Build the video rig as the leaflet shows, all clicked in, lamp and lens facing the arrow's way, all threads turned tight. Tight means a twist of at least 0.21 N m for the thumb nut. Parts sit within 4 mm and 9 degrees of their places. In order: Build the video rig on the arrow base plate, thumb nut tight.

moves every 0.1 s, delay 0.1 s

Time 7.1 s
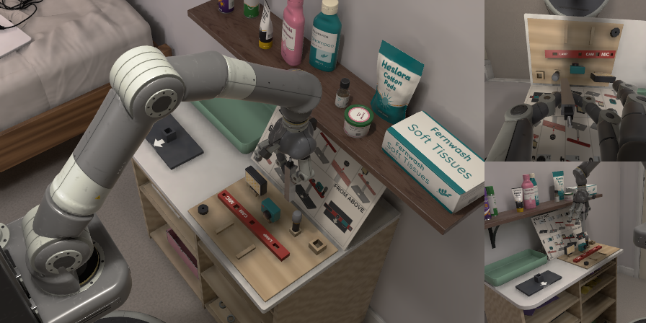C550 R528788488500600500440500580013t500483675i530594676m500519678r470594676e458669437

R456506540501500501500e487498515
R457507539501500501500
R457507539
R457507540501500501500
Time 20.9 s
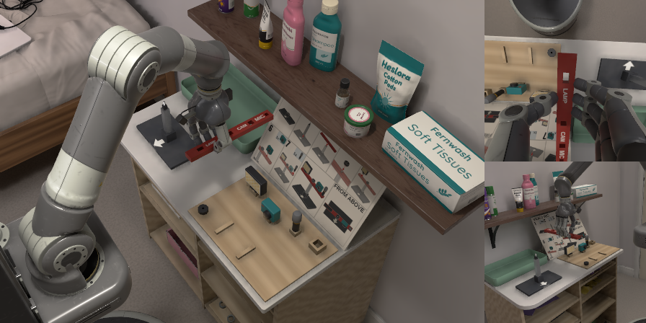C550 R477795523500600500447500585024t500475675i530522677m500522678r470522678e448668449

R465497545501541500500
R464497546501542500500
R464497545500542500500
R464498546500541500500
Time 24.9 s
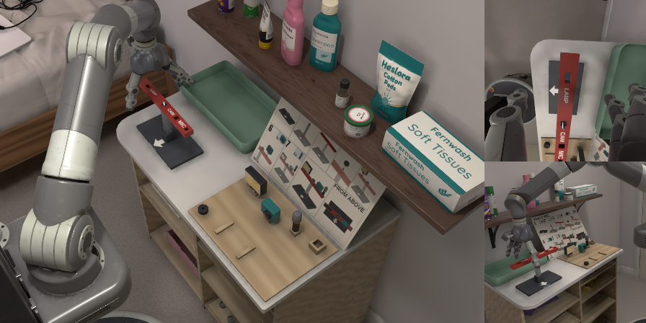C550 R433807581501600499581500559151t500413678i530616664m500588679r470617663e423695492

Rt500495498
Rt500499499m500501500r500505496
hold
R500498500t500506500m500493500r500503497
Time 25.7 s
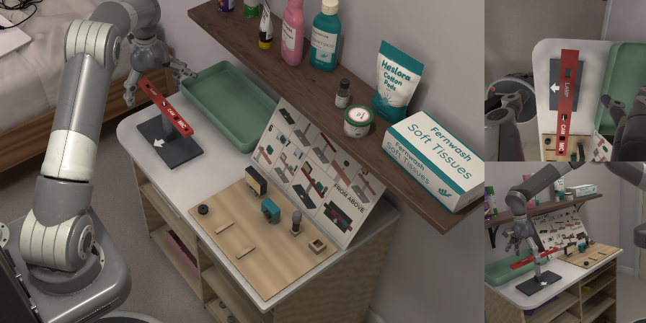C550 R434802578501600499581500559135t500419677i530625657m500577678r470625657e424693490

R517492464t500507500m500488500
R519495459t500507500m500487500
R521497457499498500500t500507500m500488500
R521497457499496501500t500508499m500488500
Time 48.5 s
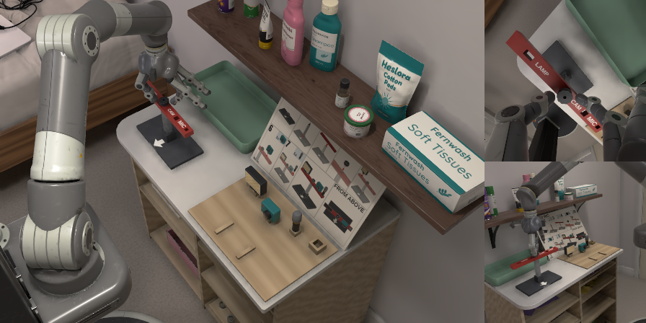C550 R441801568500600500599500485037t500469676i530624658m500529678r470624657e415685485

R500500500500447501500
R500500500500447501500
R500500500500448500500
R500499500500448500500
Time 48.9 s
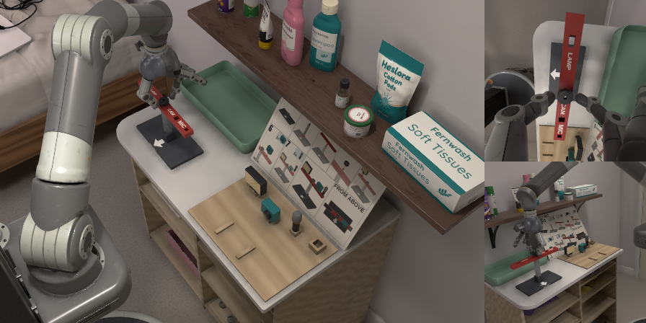C550 R441801569500600500571500570037t500469676i530624657m500529678r470625657e422684484

R500499500500447500500
R500500500500447500500
R500501500500447500500
R500500500500448500500
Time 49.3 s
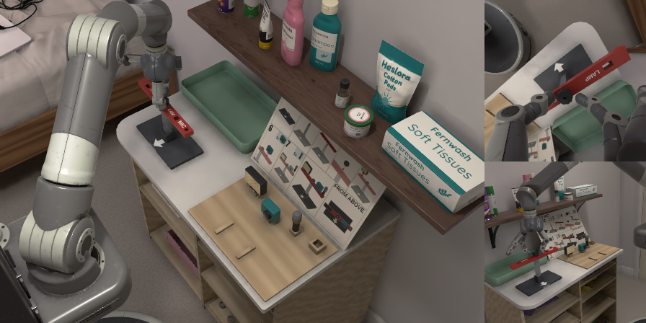C550 R441801569500600500507500600037t500469676i530625657m500529678r470625657e429685482

R500500499500448500500
R499500499500447500500
R499500499499447500500
R500500499499448500500
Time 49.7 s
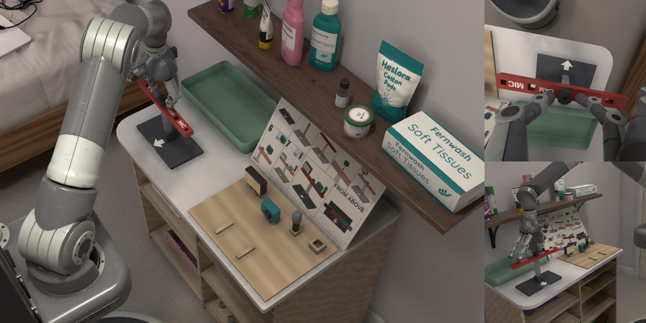C550 R441801569500600500431500573037t500469676i530625657m500529678r470625657e436686481

R500500500500449500500
R500500500500449500500
R500500499500449500500
R500500499500450500500
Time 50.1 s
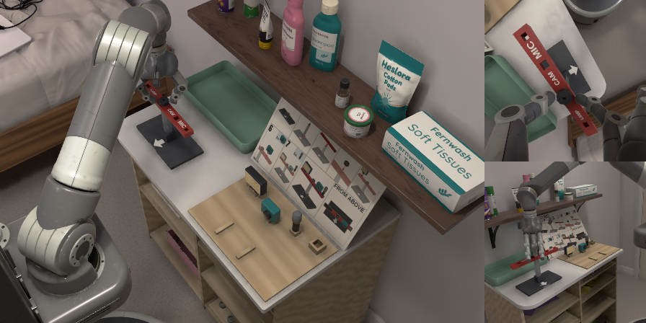C550 R441801568500600500401500490037t500469676i530625657m500529678r470625657e441688480

R501501500500450500500
R500502500500450500500e524512497
R500503500500457500500
R502502500500468500500e515508498
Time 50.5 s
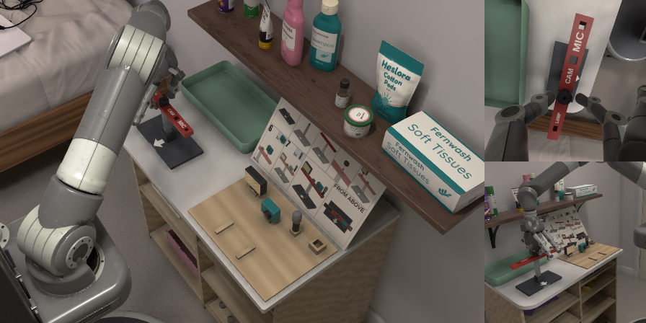C550 R441801568500600500437500422037t500469676i530625657m500529678r470625657e449691479

R499500500500481500500
hold
hold
hold
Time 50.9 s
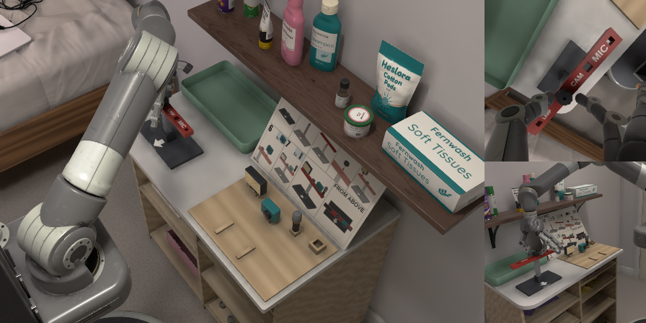C550 R441802568500600500465500406037t500469676i530625657m500529678r470625657e453693478

Rt500504500m500496500
hold
Rt500504500m500496500
R500500500500501500500t500504500m500496500
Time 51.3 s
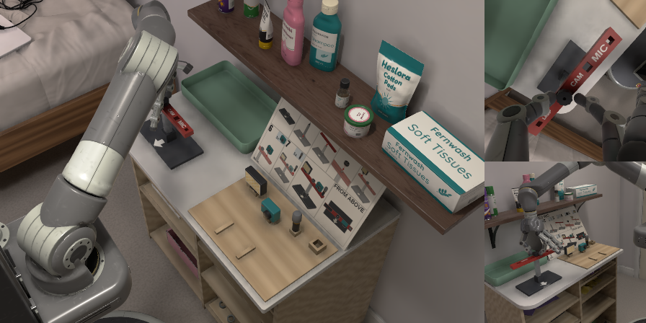C550 R441802568500600500465500406031t500472676i530625657m500526678r470625657e453693478

Rt500502499m500496499r500499501
R500500499500503500500t500511496i500495504m500483494r500496504
R500500499500512500500t500519492i500493506m500471487r500493506
R500500500500523500500t500520492i500492506r500493506
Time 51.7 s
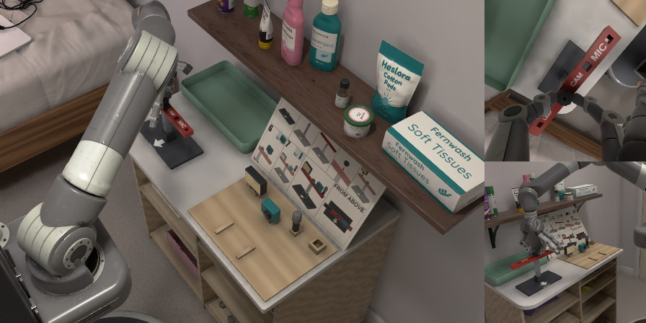C550 R441802568500600500460500408024t500474675i530622659m500521677r470623659e453693478

R500499500500536500500t500522492i500492506m500470487r500492506
R500499500500546500500t500524491i500492506m500468485r500492506e484491502
R500499500500550500500t500523491i500492505r500492506
R499499499500551500500t500522492i500492505r500492505
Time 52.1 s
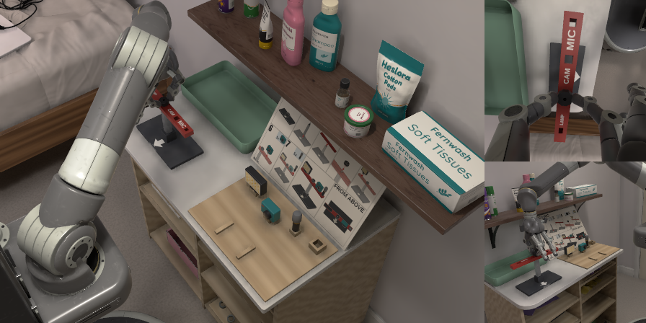C550 R441802568500600500421500439022t500475675i530614666m500521677r470614665e448691479

R500499499500551500500t500521492i500492505m500470486r500492505
R500499500500550500500t500520492i500492505m500471487r500492505
R500499500500550500500t500519493i500492505m500472488r500492505
R500499499500550500500i500492504r500494503
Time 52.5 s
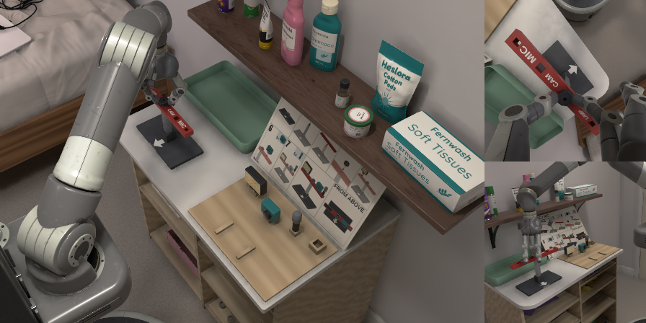C550 R441802569500600500403500523022t500475675i530602673m500521677r470603673e443689480

R500499500500551500500
R500499500500552499500m500473488
R500499500500553499500t500518493i500498501r500498501
R500499499500553500500m500474489r500497501
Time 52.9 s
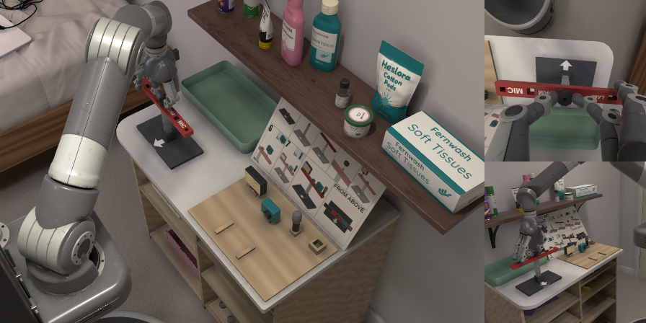C550 R441802569500600500449500586022t500475675i530596676m500521677r470598675e437687482

R500499499500553500500
R500499500500553500500
R500499500500553500500
R500499499500553500500
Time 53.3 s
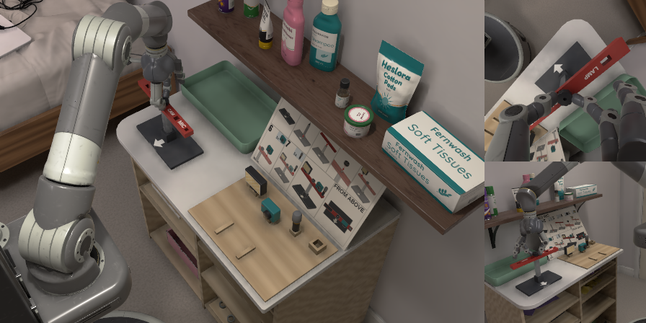C550 R441802569500600500529500596022t500475675i530595676m500521677r470595676e431685483

R500499499500553500500
R500499499500553500500
R500499499500553500500
R500499499500553500500
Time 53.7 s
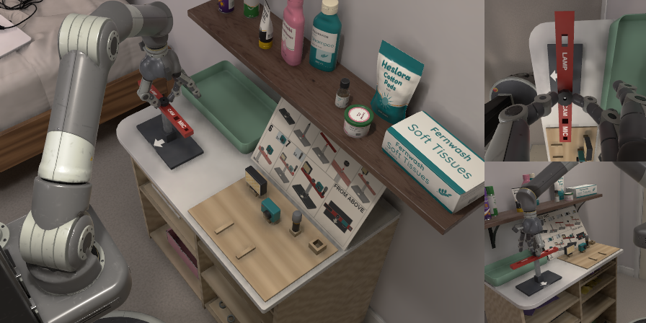C550 R441802569500600500590500543022t500475675i530595676m500521677r470595676e424685484

R500499499500552500500
R500499499500553500500
R500499499500553500500
R500499499500553500500
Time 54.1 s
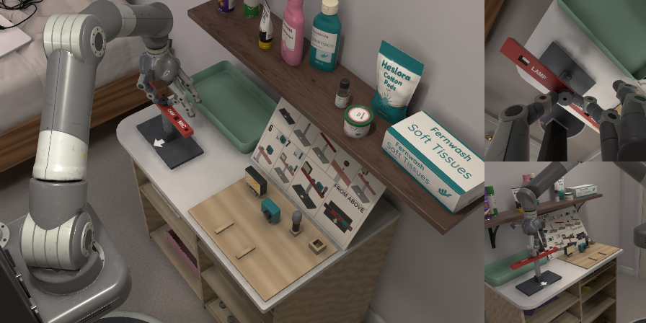C550 R441802568500600500593501463022t500475675i530595676m500521677r470595676e417685485

R500499499500553500500
R500499499500553500500
R500499499500553500500e478506505
R499499499499553500500
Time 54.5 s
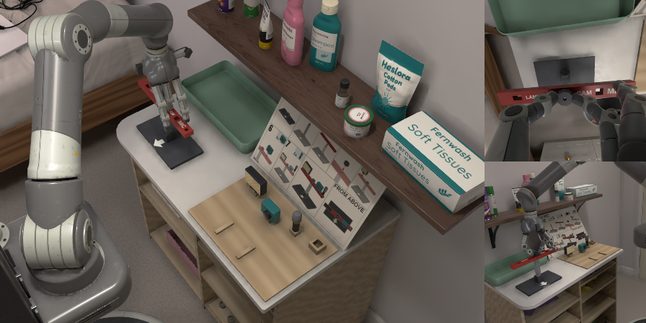C550 R441802568499600500536501407022t500475675i530595676m500521677r470595676e409686487

R499499499499552499500
R500499499500552499500
R500499499500546500500
R500499499500535500500e482509504
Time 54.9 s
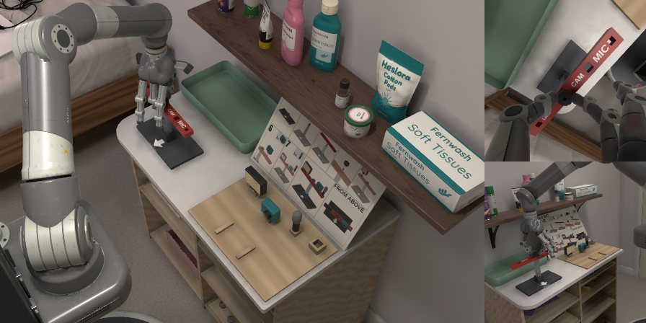C550 R441802568500600500457500410022t500475675i530595676m500521677r470595676e400690489

R500499499500521500500
hold
R500499499500501500500
hold
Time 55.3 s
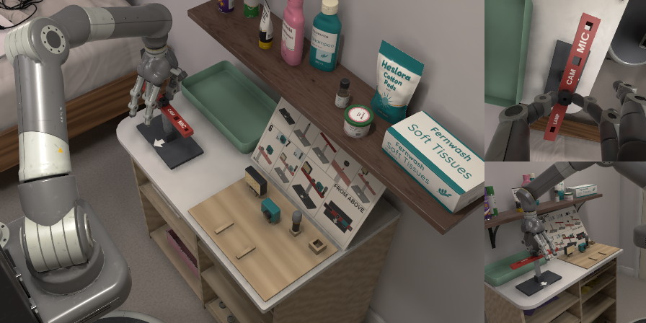C550 R441802568500600500435500424022t500475675i530595676m500521677r470595676e395693491

Rt500516494m500476490r500499500
Rt500508497m500488496e495502500
R500498499500499500500t500499500m500500501r500501500
Rt500499500m500501500r500501500e494503501
R500499499500499500500t500498500m500503500
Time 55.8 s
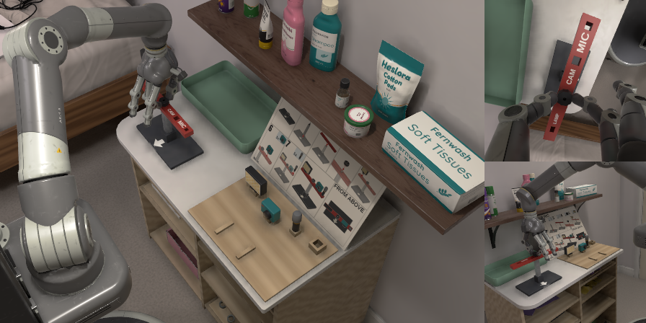C550 R441802568500600500435500424024t500474675i530595676m500522677r470595676e394693491

R499500499500492500500t500497500m500503499e498501500
R500499500500481500500
R500498500500468500500m500502500
R500497500500455500500i500502499m500502500r500502499
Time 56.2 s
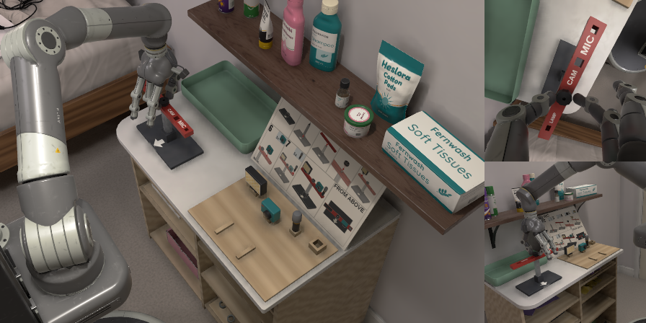C550 R441802568500600500447500415031t500471675i530595676m500525677r470596676e393694491

R501498499500449500500t500499500i500516492m500503501r500515492
R501498500500447500500i500519489m500503501r500517491
R501499500500447500500i500516490r500516490
R501500500500447501500t500499500i500511492r500513490
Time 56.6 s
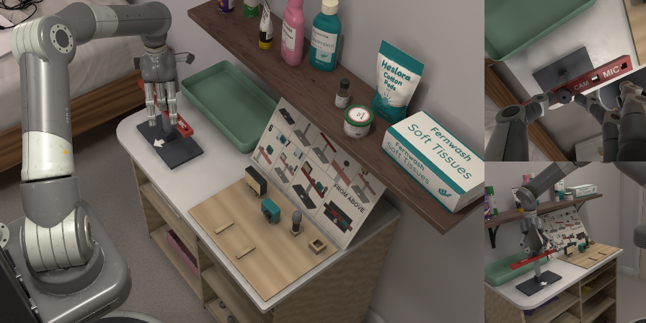C550 R441801568500600500509500400034t500470675i530605672m500527678r470604672e401689489

R500500500500447501500i500511491m500501500r500511491
R500499500500448500500i500509493r500509493
R500500500500448500500
R500500500500447501500r500502498
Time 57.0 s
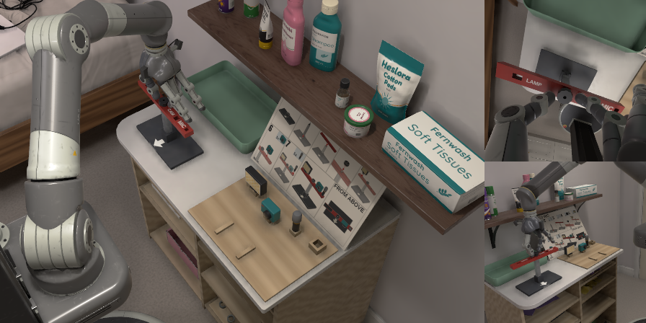C550 R441801568500600500585499448036t500469675i530622660m500529678r470622659e409686487

R501499500500447501500i500501499
R500499500500448500500r500501499
R500500500500448500500r500504496
R500500500500447500500
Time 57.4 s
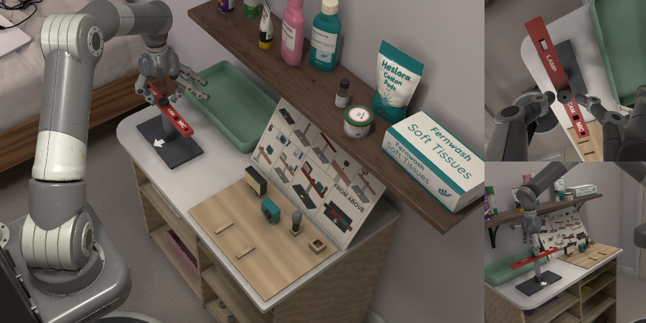C550 R441801568500600500596500528037t500469675i530624657m500529678r470621660e417685485

R500500500500447500500r500504497
R500500500500447501500
R500500500500448501500r500502498
R500500500500448500500
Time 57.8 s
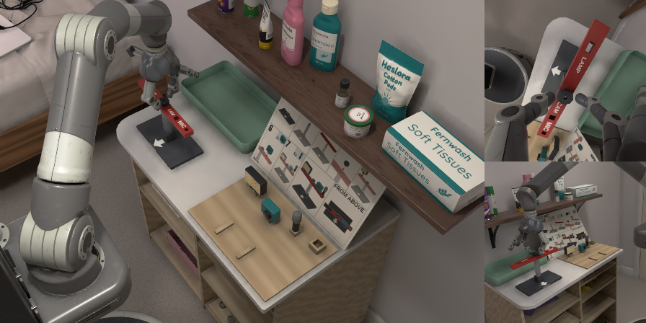C550 R441801569500600500544500590037t500469675i530624657m500529678r470624657e424684483

R499500500500447500500
R499500500500447500500
R501500500500448500500
R500500499500448500500
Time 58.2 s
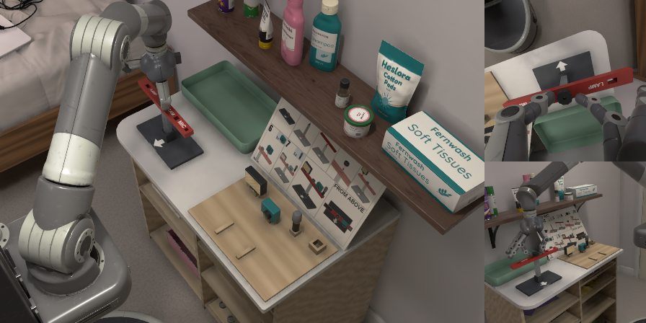C550 R441801569500600500464500593037t500469675i530624657m500529678r470625656e431685482

R499500499500447500500
R500500499500447500500
R500500500500448500500
R500500500500449500500
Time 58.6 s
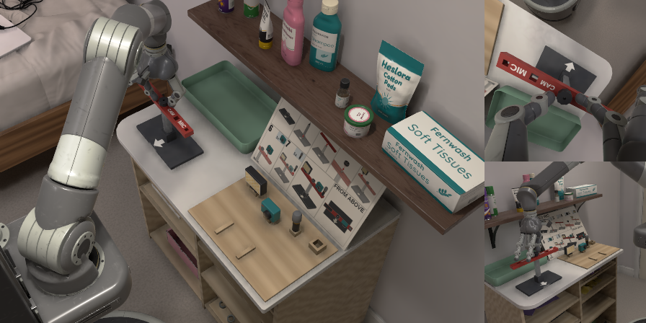C550 R441801569500600500411500546037t500469675i530624657m500529678r470625656e437686481

R500500500500450500500
R500500499500450500500
R500500499500450500500
R500501499500450500500e518509498
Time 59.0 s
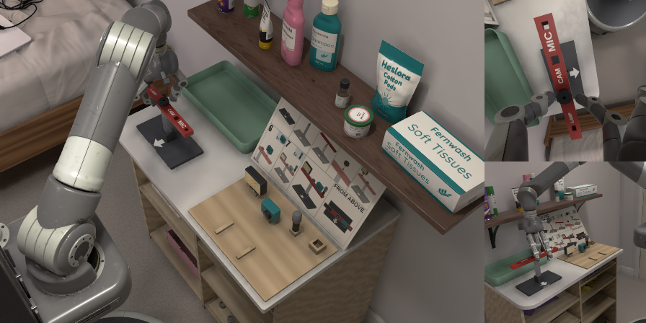C550 R441801568500600500409500460037t500469675i530624657m500529678r470625656e443688480

R501502500500453500500e525514497
R501503500500463500500
R500501500500476500500
R499500500500489500500
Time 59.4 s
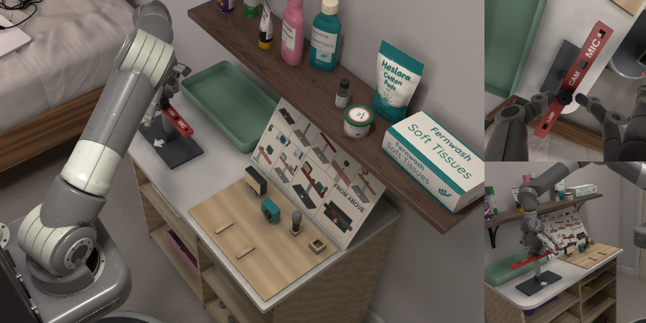C550 R441802568500600500456500410037t500469675i530624657m500529678r470625656e451692479

hold
hold
hold
Rt500504500m500495500
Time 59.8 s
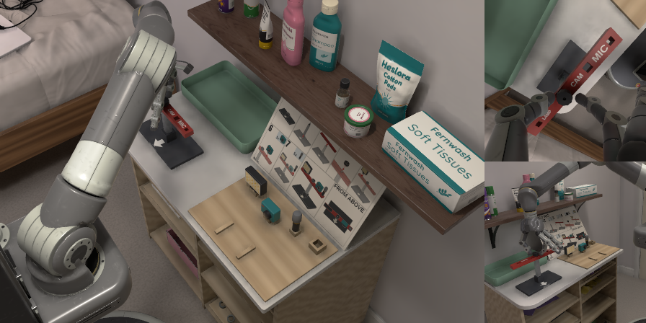C550 R441802568500600500465500406037t500469675i530624657m500529678r470625656e452693479

hold
Rt500504500m500495500
R500500500500501500500t500504500m500496500
Rt500502500m500496499r500499501
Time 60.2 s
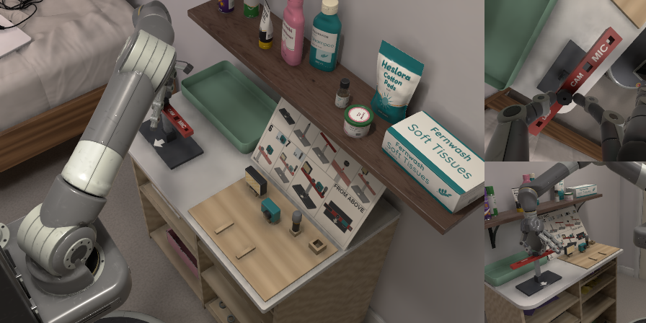C550 R441802568500600500465500406028t500472676i530624657m500524678r470625656e452693479

R500500499500503500500t500510497i500495504m500483494r500495505
R500500499500513500500t500519492i500493506m500470486r500493506
R500500500500524500500t500523490i500492506m500467484r500493506
R500499500500537500500t500522492i500492506m500469486r500492506
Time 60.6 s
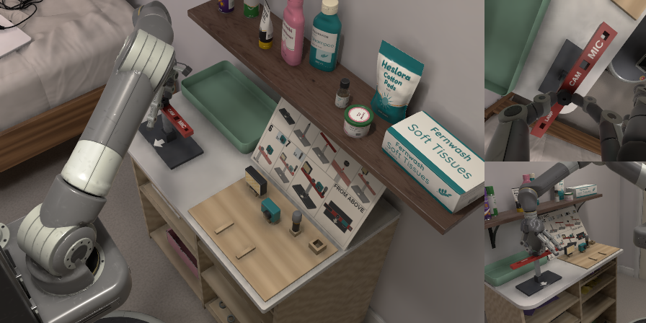C550 R441802568500600500451500413023t500474675i530619661m500520677r470620661e451692479

R499499500500546500500i500492506m500470487r500492506
R499499500500550500500t500521493i500492505m500471487r500492506
R500499500500550500500t500520493i500492505r500492505e492495501
R500499500500550500500t500519493i500492505m500472488r500492505
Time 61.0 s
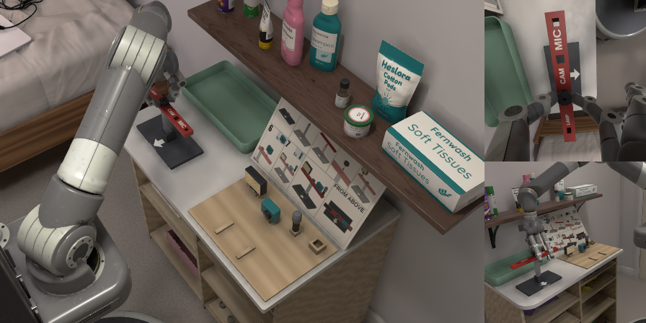C550 R441802568500600500410500456023t500475675i530611668m500521677r470612667e447690479

R500499500500551500500t500518493i500492505m500474489
R500499500500550499500t500517494i500492505m500475490r500494503
R500499500500550500500t500516494i500493504m500476490
R500499500500551500500m500477491r500496502
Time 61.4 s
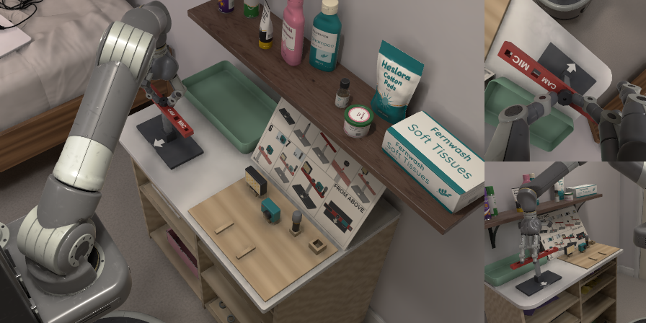C550 R441802569500600500405500532023t500475675i530601674m500521677r470603672e442688480

R500499500500552500500i500498501r500495502
R500499499500552500500t500515495
R500499499500552500500
R500499500500553500500i500499500m500478491r500497501
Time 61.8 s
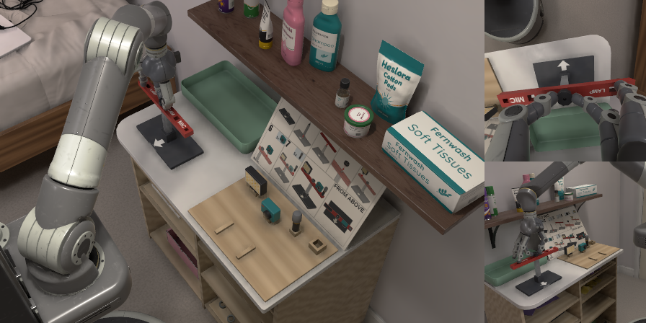C550 R441802569500600500467500594023t500475675i530597676m500521677r470597675e437686481

R500499499500553500500r500498501
R500499499500552500500i500499500
R500499499500552500500i500499500
R500499499500553500500t500514495m500479492
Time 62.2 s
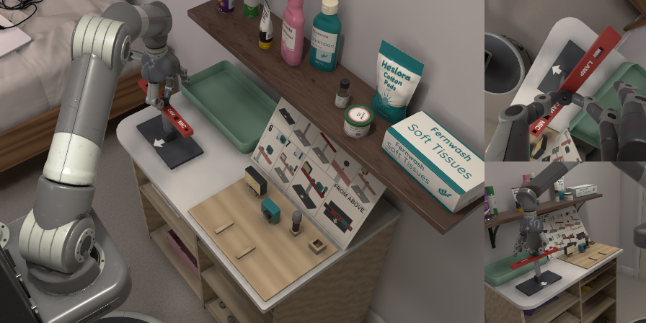C550 R441802569500600500547500588023t500475675i530596676m500521677r470595676e430685483

R500499499500553500500
R500499499500552500500
R500499499500552500500
R500499499500553500500
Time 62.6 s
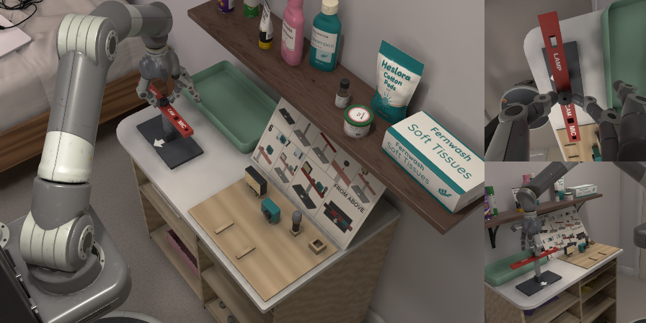C550 R441802569500600500597500526023t500475675i530595676m500521677r470594676e424685484

R499499499500553500500
R499499499500553500500
R500499499500553500500
R499499499500554500500
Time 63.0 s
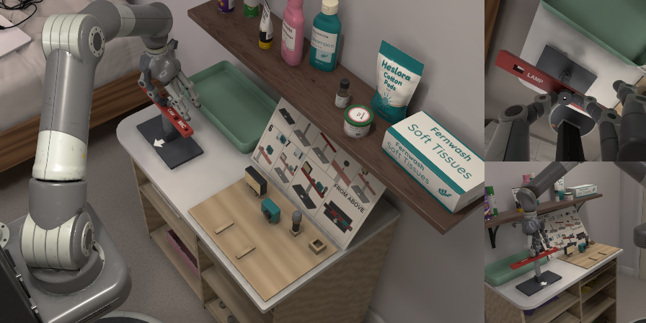C550 R441802568500600500584500446023t500475675i530595676m500521677r470594676e416685486

R499499499500548500500
R500499499500537500500
R500499499500524500500
hold
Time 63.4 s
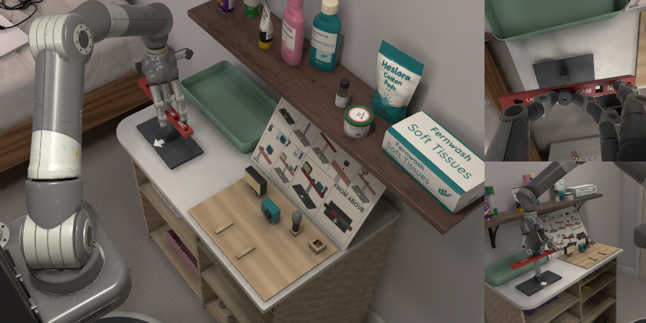C550 R441802568500600500538500407023t500475675i530595676m500521677r470594676e410686487

hold
R500499500500500500500
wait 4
R500498499
hold
hold
Rt500507498m500490497
Rt500500499m500499500
R500498499500499500500t500499500m500501500
